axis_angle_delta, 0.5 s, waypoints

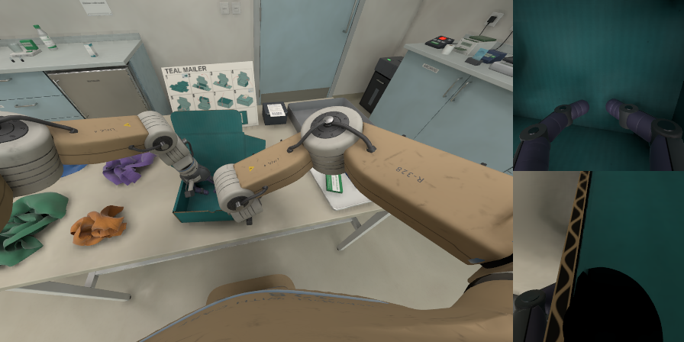R 445 -43 33, 66 -9 -75, 12 99 -2, 8, tips 0 -15 144, 0 10 143. L 469 97 21, 4 -22 -97, 8 97 -22, 17, tips 0 16 145, 0 -18 146. Base. Head -10 50. Camera 94 -13 559, 63 -11 -77, -17 -99 0

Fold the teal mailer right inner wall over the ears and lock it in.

right position: -0.1 -0.2 -0.5; rotation: 0.10 0.89 -0.45 0.5; gripper: 0.0; thumb: 0.0 1.7 -0.7; index: 0.0 -2.3 -1.1
left position: -0.3 0.0 -1.4; rotation: -0.82 0.56 -0.10 0.5; gripper: 3.7; thumb: 0.0 1.9 0.6; index: 0.0 0.0 0.0
base: 0.0 0.0 0.0
